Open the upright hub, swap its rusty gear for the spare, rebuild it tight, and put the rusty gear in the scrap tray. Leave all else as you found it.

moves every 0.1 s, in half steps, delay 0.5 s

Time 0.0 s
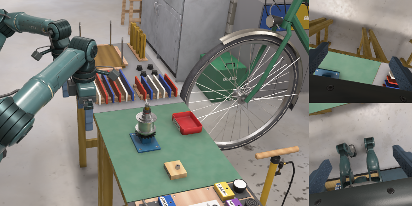C531 R457660487500600500531500405110e427619419 L427672553501600500467500594110e367632595

hold
R500496500 L500496500
R500486500e500486500 L500486500e500486500
R500472500e500470500 L500472500e500470500
R500460500e500460500 L500462500e500460500
R500452500e499458501 L500454500e501458499
R500450500e499458501 L500450500e500456497
R499456501e500460500 L500454500e501458499
R500460500e500460500 L500460500e500460500
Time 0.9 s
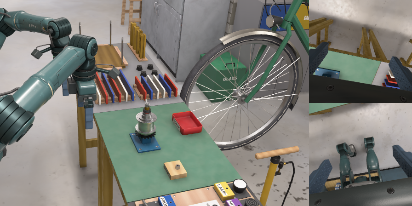C531 R457657487500600500531500405110e427618419 L428670553501600500467500594110e367631595

R500462500e500460500 L500460500e500460500
R500460500e500460500 L500460500e500460500
R500460500e500460500 L500460500e500460500
R500460500e500460500 L500460500e500460500
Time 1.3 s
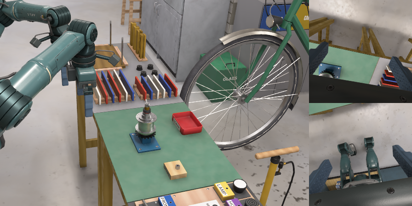C531 R457647487500600500531500405110e427608420 L427660553501600500467500594110e367622594

R500462500e500460500 L500462500e500462500
R500460500e500460500 L500462500e500460500
R500462500e500460500 L500462500e500460500
R500464500e501460499 L500464500e501462501
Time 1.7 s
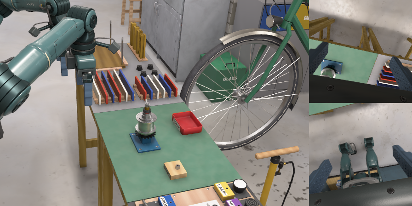C531 R457638487500600500531500405110e427600420 L427651553501600500467500594110e367613594

R500474500e502462496 L500474500e500464503
R500488500e502478496 L500488500e500478503
hold
hold
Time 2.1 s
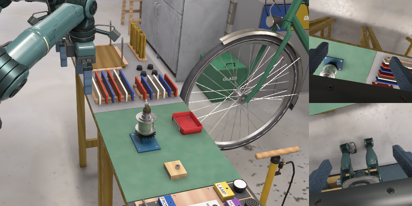C531 R457629487500600500531500405110e427591420 L427642553501600500467500594110e367604594

hold
hold
R500498500 L500498500
B504501494
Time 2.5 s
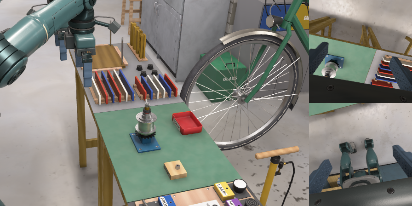C531 R457625487500600500531500405110e427583419 L427638553501600500467500594110e367597595

B513502479
B523502461
B532503447
B537503439
B537503439
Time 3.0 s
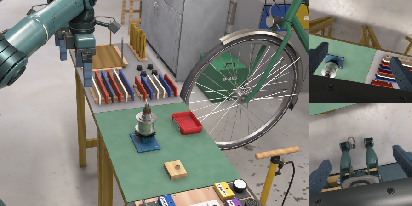C531 R457625487500600500531500405110e427584419 L428637553501600500467500595110e367597595

B533503445
B525503458
B515502474
hold
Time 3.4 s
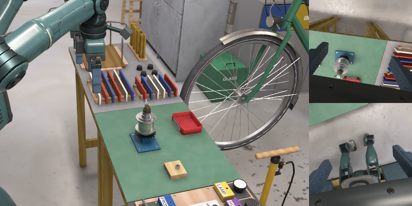C531 R467625478500600500519500402110e429584415 L446637547501600500480500598110e387597596

hold
hold
hold
hold
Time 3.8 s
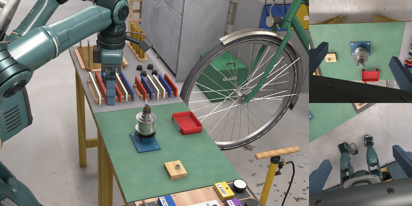C531 R478625465499600500504500400110e430584409 L468638537500600500495500600110e419597595

hold
hold
L508508503500488500495
L520518506500476500489
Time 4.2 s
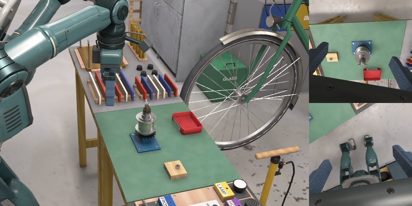C531 R477624465500600500503500400110e430584409 L468637537501600500495500600110e422597594

L527524508500470500500
L530526508500464500493
L531528509500462500500
L531528509500462500493e509500492
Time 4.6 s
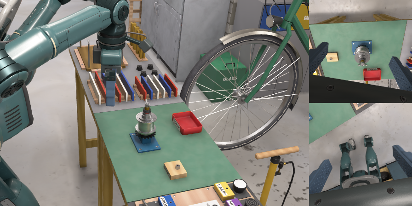C531 R477625465500600500503500400110e430584409 L468638537501600500494500600109e422597594

L531528509500462500500e507498490
L531528509501462499494
L531528509501462499500
L532528511500462500493
